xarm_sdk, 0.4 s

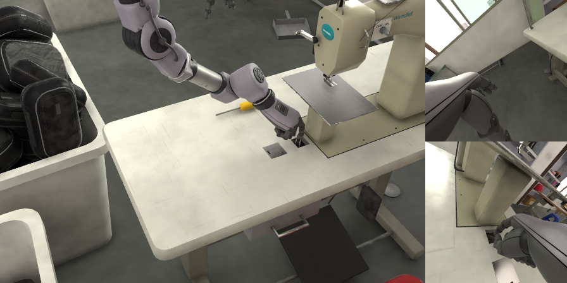R 403 -411 64, 8 4 -100, 55 -84 1, 0, tips 22 70 108, 24 90 125, 5 35 76, -11 33 67, -26 32 61. L 611 121 184, 0 0 -100, -100 0 0, 96, tips 15 12 123, 26 -105 124, 5 -106 125, -16 -106 122, -40 -102 103. Base. Camera -367 -1033 935, 46 57 -68, 77 -64 -1
right.set_servo_cartesian([403.1, -410.7, 63.9, 179.6, -5.0, 33.1])
right.set_gripper_position(0)
right.move_thumb(22.3, 69.5, 107.5)
right.move_index(24.5, 90.2, 125.0)
right.move_middle(5.0, 35.2, 76.1)
right.move_ring(-10.6, 32.6, 67.5)
right.move_little(-25.8, 31.9, 60.7)
left.set_servo_cartesian([610.8, 121.1, 183.7, 180.0, 0.0, -90.0])
left.set_gripper_position(850)
left.move_thumb(15.0, 12.0, 123.1)
left.move_index(25.9, -105.4, 124.4)
left.move_middle(5.0, -106.2, 125.3)
left.move_ring(-16.1, -106.3, 121.7)
left.move_little(-39.7, -102.0, 103.2)
base.move(0.0, 0.0, 0.0)

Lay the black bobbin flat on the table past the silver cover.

right.set_servo_cartesian([405.9, -415.4, 70.1, 179.6, -5.0, 33.1])
right.move_thumb(21.3, 67.9, 108.6)
right.move_index(24.4, 87.3, 125.6)
right.move_middle(5.0, 35.3, 72.5)
right.move_ring(-10.3, 32.7, 67.5)
right.move_little(-26.3, 31.8, 60.7)
left.set_servo_cartesian([610.8, 121.0, 183.7, 180.0, 0.0, -90.0])
